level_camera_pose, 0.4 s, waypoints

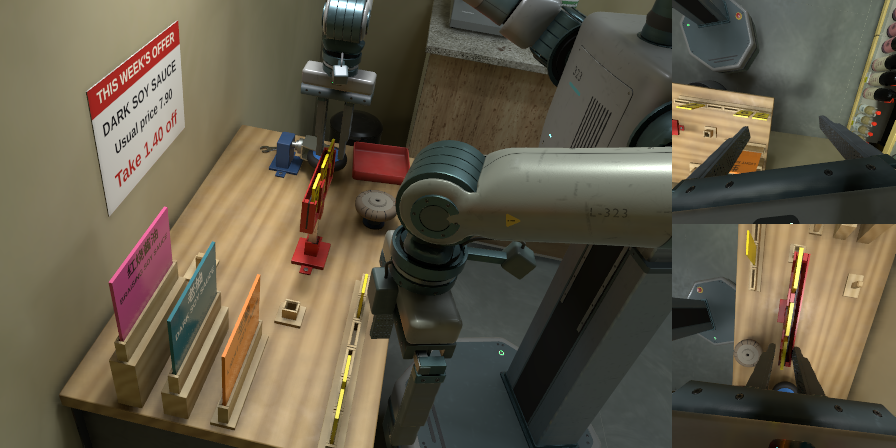R 55 577 953, 1 100 0, -98 1 19, 32. L 123 520 383, 0 100 0, 11 0 -99, 128. Camera 804, 7 62 78, 99 -11 0
R514644488501600500402501519032 L531630346500600500511500401128

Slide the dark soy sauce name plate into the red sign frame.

R511631483500600497402500519032
